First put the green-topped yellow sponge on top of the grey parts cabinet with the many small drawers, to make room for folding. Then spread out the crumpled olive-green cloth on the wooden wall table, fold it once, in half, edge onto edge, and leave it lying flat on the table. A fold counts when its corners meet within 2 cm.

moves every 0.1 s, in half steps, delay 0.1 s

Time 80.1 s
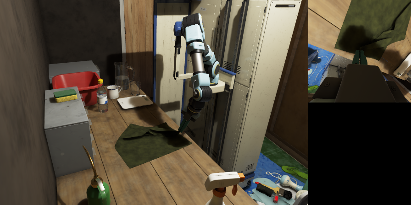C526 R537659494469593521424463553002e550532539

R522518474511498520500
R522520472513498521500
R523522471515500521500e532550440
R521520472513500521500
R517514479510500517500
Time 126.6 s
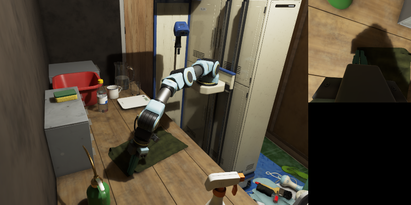C526 R476670428470595490445491583002e536593513

R499476502
hold
hold
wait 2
R497504503
R491506505
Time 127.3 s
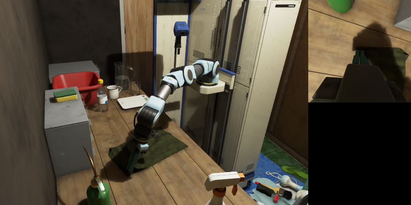C526 R476666428470595490445491583002e536591513

R487506505
R487506505
R489508506
R490508504
hold
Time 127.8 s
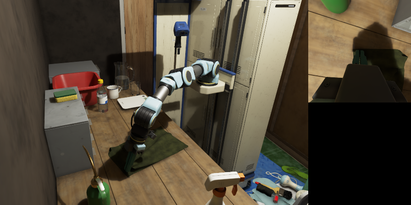C526 R473668430470595490445491583002e535593514

R499502502
R499500502499500502500
hold
hold
R501500498500500500514
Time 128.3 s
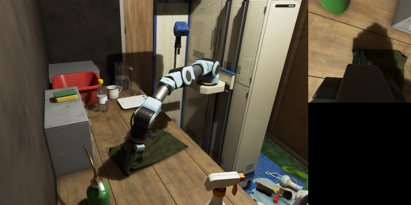C526 R472668430469595490445491583002e534592514

R503500499500500500524
R503498497
R502496496
R508496492
R509494489
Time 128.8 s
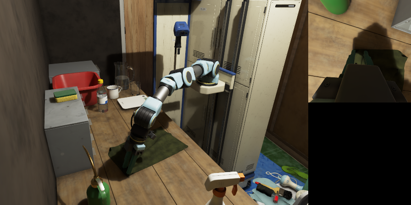C526 R473668429469595490445491583026e535594514

R511488489
R509482493
R512466498
R514458508501500498500
R515452521499500493500
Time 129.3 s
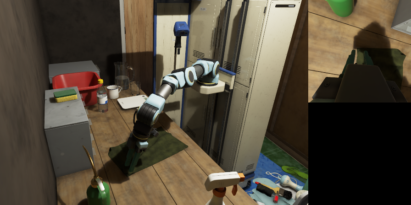C526 R476661427469595490445491583026e537593512

R519454532498500484500
R523450544496500479500e462412555
R527456548497500477500
R522460546496500479500
R518472534496500483500
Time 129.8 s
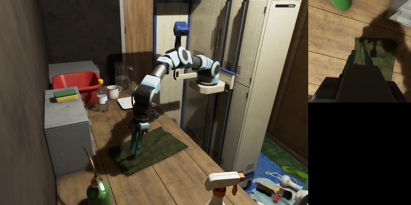C526 R482648437485598487444502583026e530570524

R509484519
hold
hold
hold
hold
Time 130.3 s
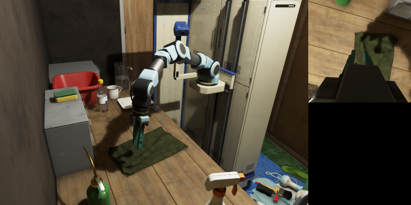C526 R484645440490598485445507583026e527564529

hold
R516512498501502503540
R532522496503506508540
R541526495504510512540
R541526495503512514534
R535524495502510512500
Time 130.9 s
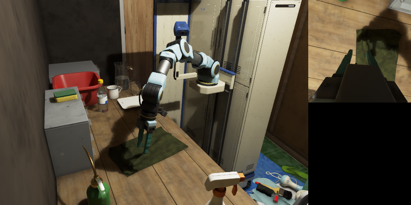C526 R490650439483598488449501586049e532561528

R528518496501506507500
R513510499
hold
hold
hold
R511484524500496500500
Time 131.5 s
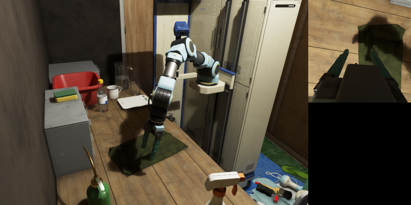C526 R495653439478597490452498588070e537559525

R522466550501490498500
R530452569501486498500
R535452582501486498510
R538454592499484497500e508412586
R536462595500484496500e507422587
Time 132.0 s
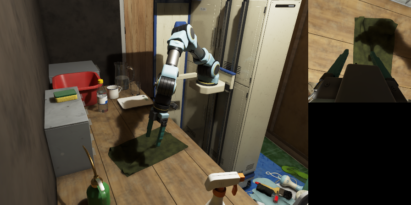C526 R501643452480597488444499583073e538542537

R534470599502486496500e515430582
R536476600501486498500e525436580
R536478600501486498500e530442580
R536478602501488498500e534444579
R536480600502488496500
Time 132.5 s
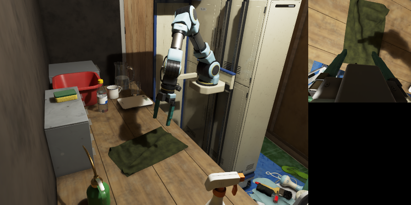C526 R512635479483597485433500574080e544522560

R536478602502486496500
R536478602501486498500
R536480600501486498500
R537480598502488496500
R535480593502488496500
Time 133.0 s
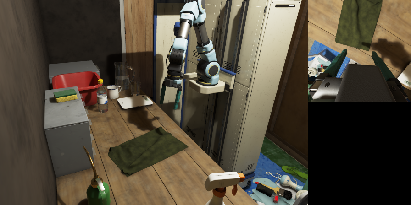C526 R521628506486598483424501565080e559509581

R528486573501490498500
R520492552501492498500
R509496525
R503498508
hold
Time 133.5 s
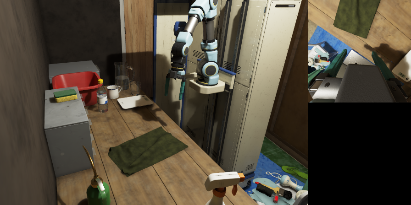C526 R528624524489598482419502559080e576504590

hold
R481510477500502500460
R464518452500506500460
R450524433497508501460
R441526423497508501460
